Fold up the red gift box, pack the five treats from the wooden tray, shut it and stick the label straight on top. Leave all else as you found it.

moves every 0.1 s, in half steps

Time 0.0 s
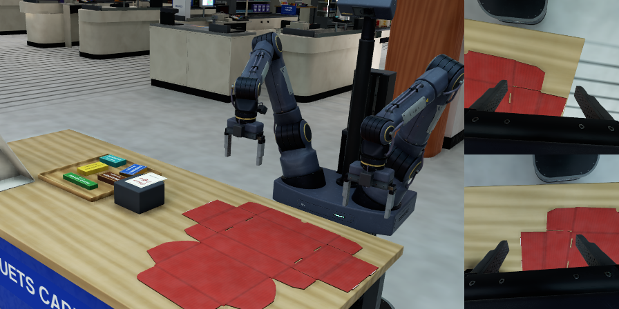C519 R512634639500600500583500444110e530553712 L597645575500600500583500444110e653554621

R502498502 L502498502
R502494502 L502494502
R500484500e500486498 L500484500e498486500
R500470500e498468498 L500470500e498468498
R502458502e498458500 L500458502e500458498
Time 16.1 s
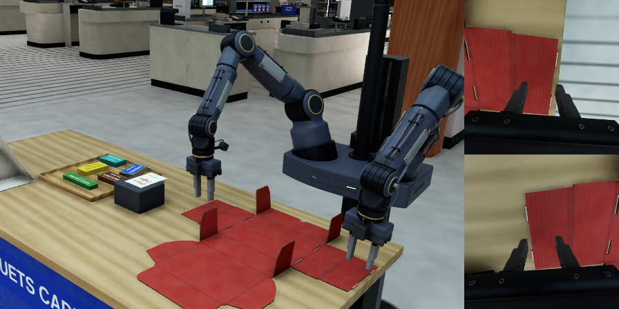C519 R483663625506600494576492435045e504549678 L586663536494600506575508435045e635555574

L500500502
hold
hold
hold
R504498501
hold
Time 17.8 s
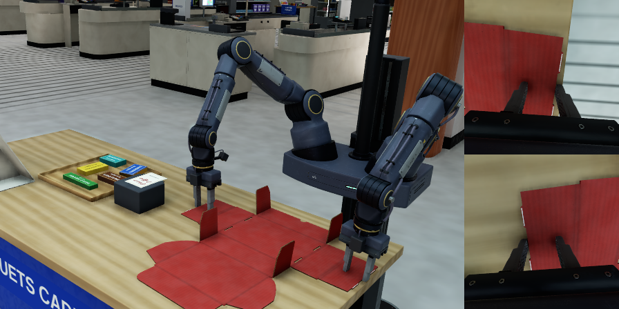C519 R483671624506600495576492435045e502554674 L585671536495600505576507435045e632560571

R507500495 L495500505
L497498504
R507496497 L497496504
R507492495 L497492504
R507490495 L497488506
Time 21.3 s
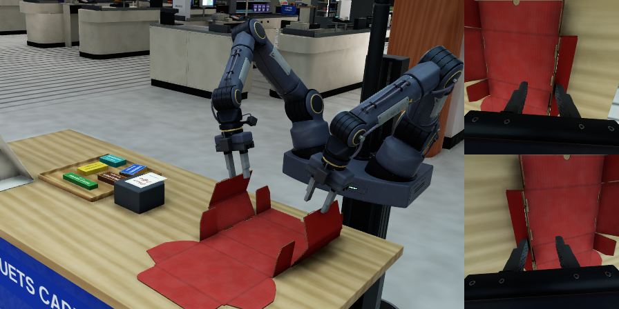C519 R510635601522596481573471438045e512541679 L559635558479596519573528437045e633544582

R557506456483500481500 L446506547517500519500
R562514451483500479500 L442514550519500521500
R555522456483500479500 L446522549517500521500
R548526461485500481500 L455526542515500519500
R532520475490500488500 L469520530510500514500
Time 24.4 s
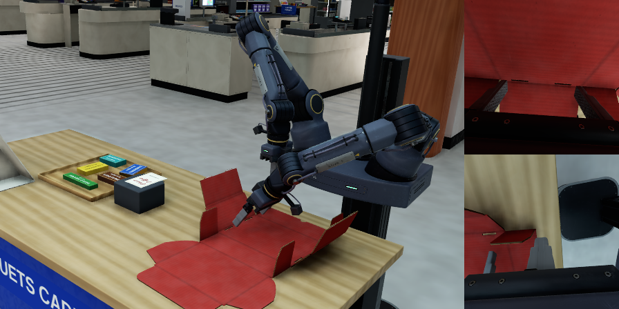C519 R538651635500600500565500576000e515536685 L517665594457582537435500424110e612581569

R500536498 L500530500
R500536500 L502518500
R496534497 L502518502
R493516493
R490500488 L502514502
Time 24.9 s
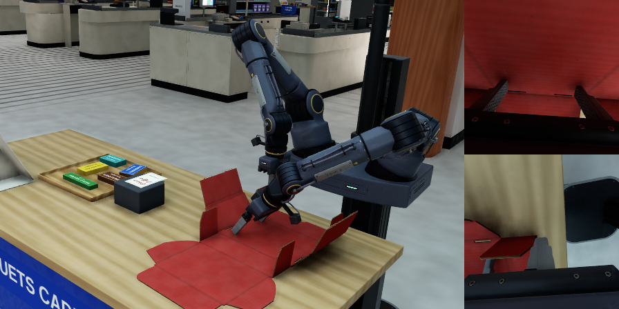C519 R537660635500600500565500576000e512541678 L517670594456582538435500424110e611584569

R490490488
R492484489
R488478486
R485476481
R480474475
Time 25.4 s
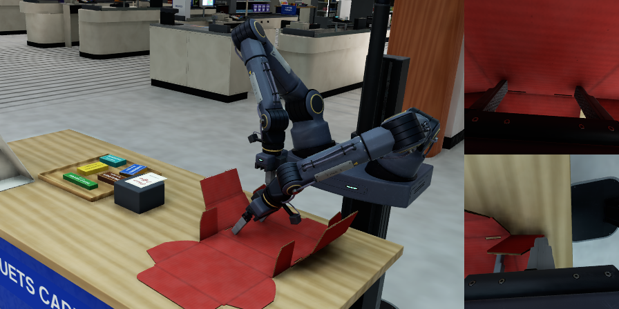C519 R535656631500600500565500576000e512541680 L517670594456582538435500424110e612585569

R474472470
R469476463 L504514503
R466480456
R464488454
R467496453
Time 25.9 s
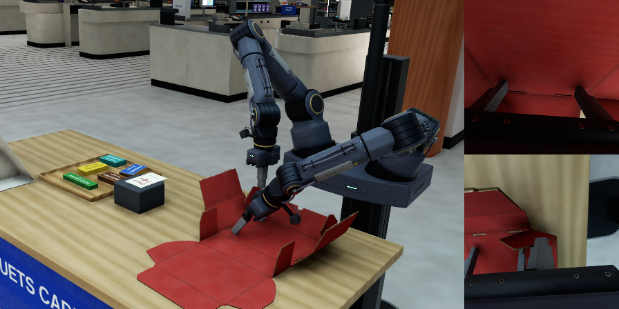C519 R526650621500600500565499576000e510542680 L517670594456581538435500424110e612585569

R468506455
R468512459
R473518466
R478520470
R483518479
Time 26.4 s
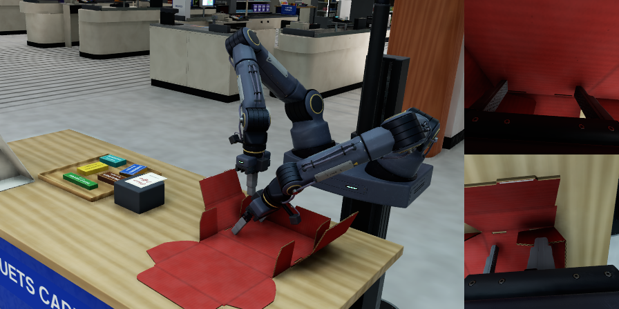C519 R519652611500600500565500576000e507548673 L517670594456581538435500424110e612585569

R486510484
R477476476497500504500
R464442460493500507500e503492509
R448452440491500507500e495510493
R434484425491500507500
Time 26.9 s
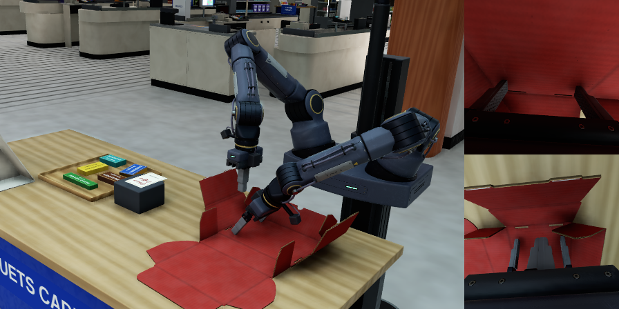C519 R512646603497600497565504576000e507549672 L517670594456581538435500424110e612585569

R428502416491500507500
R428504416491500509500
R425506418491500509500
R425506418491500509500
R426504416491500509500
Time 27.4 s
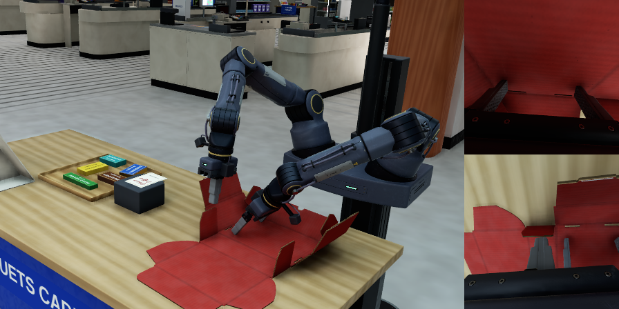C519 R491647580491599489564514575000e505562658 L517670594456581538435500424110e612584569

R433504423491500509500
R459502451
R484500483
hold
hold
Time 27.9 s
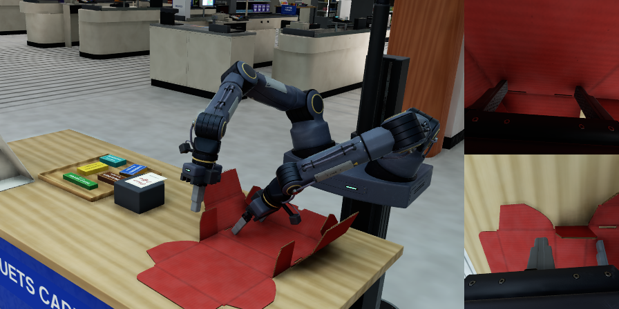C519 R480647567487598484564520574000e506571651 L517670594456581538435500424110e612584569

R502524500
R502548502
R503558505e489532494
R503550505
R507528509
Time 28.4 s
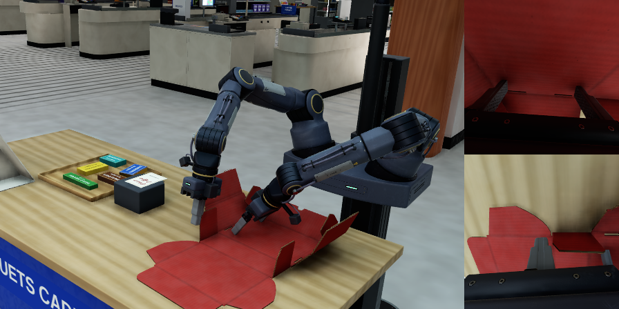C519 R480659568487598484564520574000e504576650 L517670594456581538435500424110e612584569

R512504514
R514488516
R512482514
R513480518
R517476521
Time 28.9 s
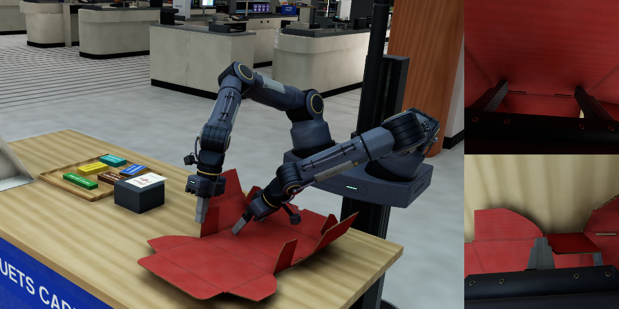C519 R483657571486598484564521574000e504571653 L517670594456581538435500424110e612584569

R522474528498500502500
R527472532495500503500
R535474538495500505500
R538480540495500505500
R542488543493500505500
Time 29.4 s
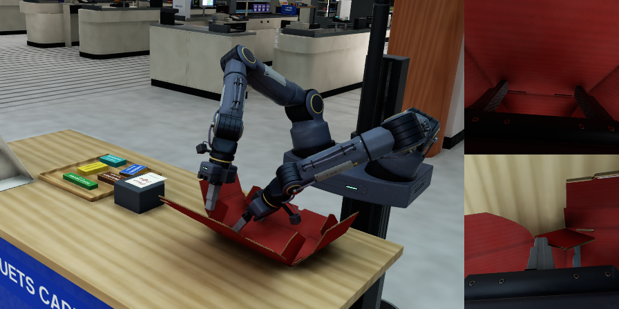C519 R490650579482596479563528573000e505558662 L517670594456581538435500424110e612584569

R540496542493500505500
R542502541493500505500
R539510538495500505500
R535516536495498503500e510482512
R530518531496498501500e507488509
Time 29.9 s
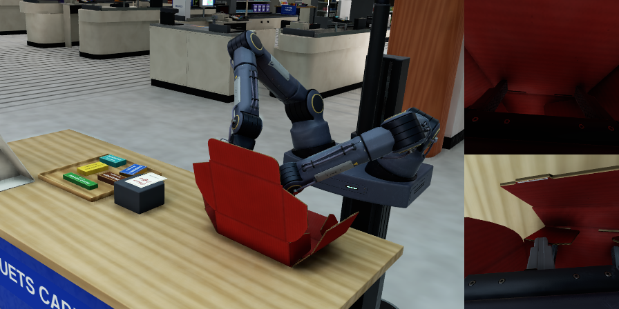C519 R499650588477593473561536571000e510548668 L517670594456581538435500424110e612584569

R520516525498500502500e506494501
R516514517 L508508499
R509512509 L537480481495500495500
R505512507 L573448458491500491460
L588422451485500481500
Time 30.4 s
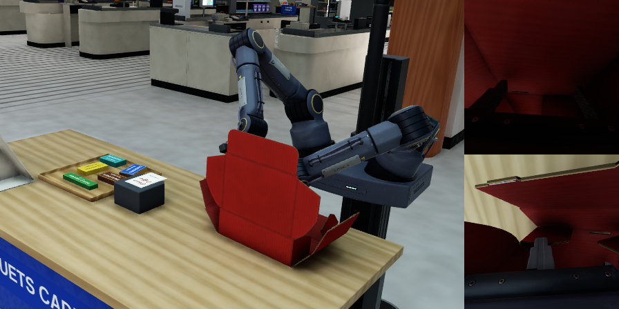C519 R503653592475592470560539570000e511547668 L524665589459584535435500424110e618578568

L594420454476500470500
L595420460471500465500e534394542
L600420465471500465500
L604428467473502466500
L612438470473502468500
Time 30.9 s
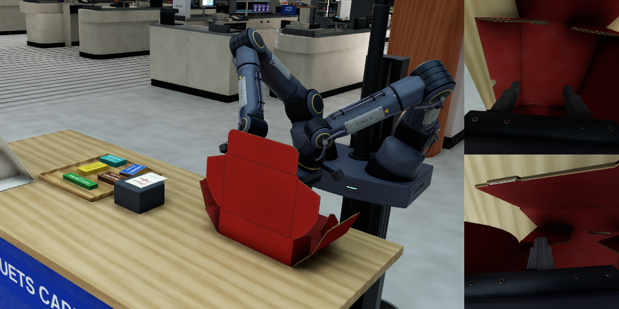C519 R503653592475592470560539570000e511547668 L548646579482597515435500424070e629550579

L617474477478500472500
L614506483485500480500
L572514491492500489500
L529504498
hold
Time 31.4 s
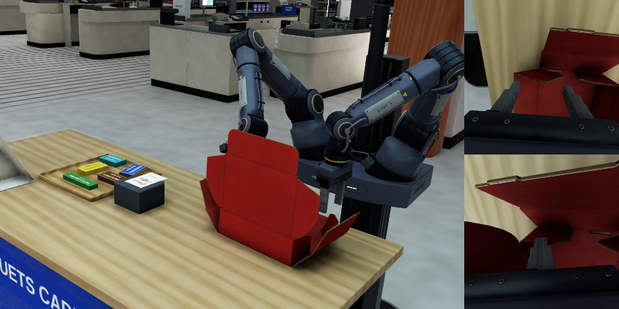C519 R503653592475592470560539570000e511547668 L573643574500600500435500424070e638541585

hold
L496532497
L493558491
L483538481
L474502472
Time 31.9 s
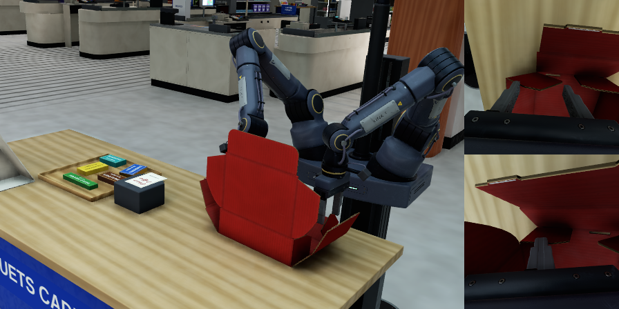C519 R503653592475592470560539570000e511547668 L571650572500600500435500424070e633546581

L468490469
L468494469
L468502469
L470510469
L472518471
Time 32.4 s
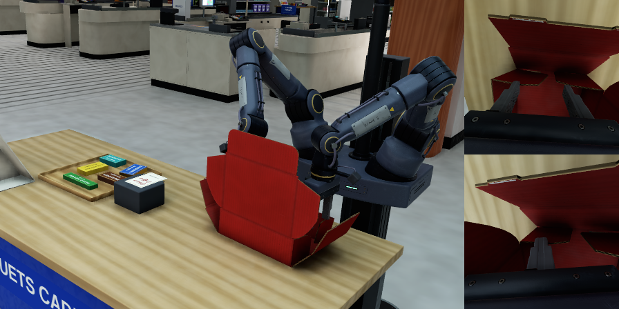C519 R503653592476592470560539570000e511547668 L562650563500600500435500424070e628551578

L476524474498500500485
L483522481
R503502505 L493518493
R508456511
R513406520501504496540
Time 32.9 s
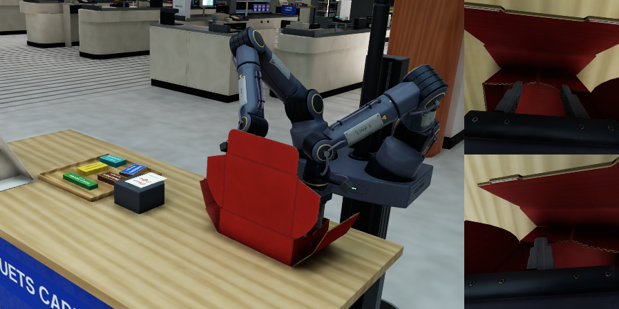C519 R503650593476593471560538570000e512545670 L557654558500600499435499424057e623556576

R510386526491528480540
R499406532483554463540
R475440547480564457540
R452466562479568454540
R439486570477568452535
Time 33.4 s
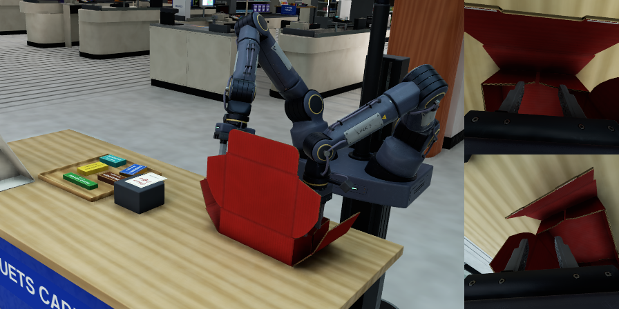C519 R499629605490593465593521529049e514535693 L558654558500600499435500424055e623556576

R435494571477570452500
R435496569477568454500
R433498569477568454500
R436508565479566454500
R445526556479564454500e476530553
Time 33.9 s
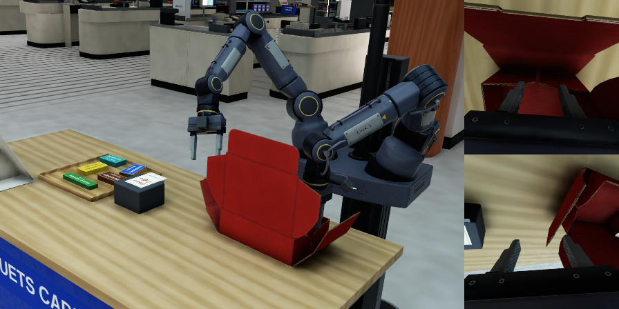C519 R481629623502585447591477466070e513537712 L558654558500600499435500424055e623556576

R466560535480558461500e458546536
R497590506486544470500e444558512
R525606480492526483500e437564486
R541598468
R532558478
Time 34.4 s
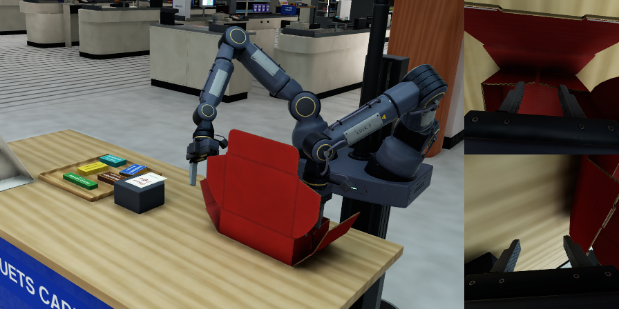C519 R481652624501578437567452443070e499552713 L557654558500600499435500424055e623556576

R513518494
R504498501
hold
R502498500
hold
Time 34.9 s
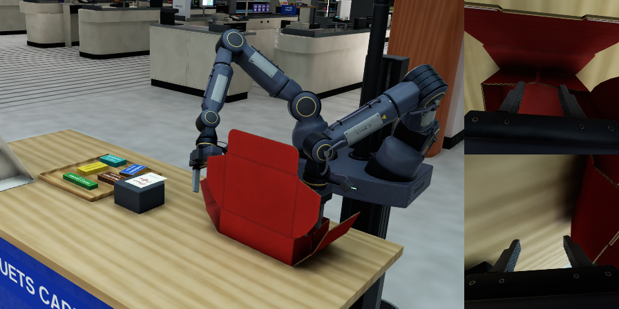C519 R482655623501578437567453443070e498553712 L557654558500600499435500424055e623556576

R520480487
R555446460
R577436443
R576452441
R569476446
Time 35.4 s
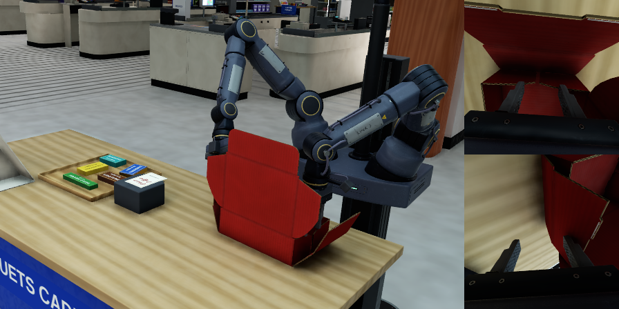C519 R496644612501578437567453443070e506542702 L558654558500600499435500424055e623556576

R567490445502500502500
R564504451503500505500
R550516461505500505500
R539528469505498507500
R528534478505498507500
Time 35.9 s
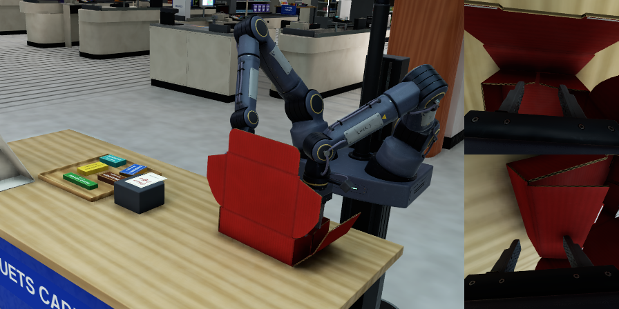C519 R510648599497580440569459441069e514538683 L558654558500600499435500424055e623556576

R520532487507500507500
R511526494510500512500
R509526497516498517488
R509534497521500523500
R509542497524500528482 L506508503502500500508
